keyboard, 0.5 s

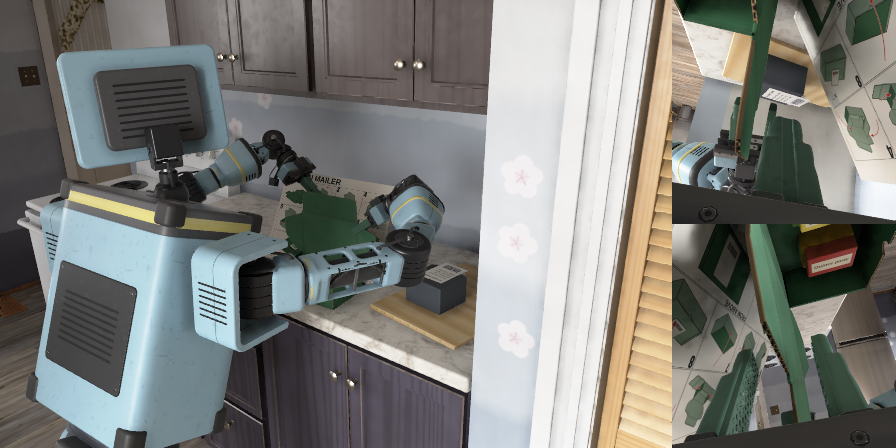R 52 572 1514, -65 61 46, -59 -3 -80, 40. L -72 512 1643, 62 63 -46, 60 0 80, 0. Base. Camera 765, -1 35 94, 100 3 0

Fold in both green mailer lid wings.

R> a16 f14 w12 x40 L> d4 s4
